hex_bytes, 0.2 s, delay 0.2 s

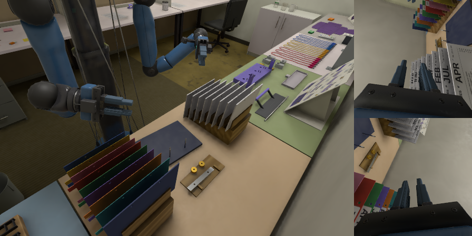R -124 356 415, 99 15 0, 13 -90 41, 20. L 133 376 791, -3 10 -99, -1 99 10, 32. Base. Camera 656, 3 68 73, 100 -5 0

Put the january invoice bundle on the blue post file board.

89189D9D373D8B7686C9488282881087989D823A93800800800
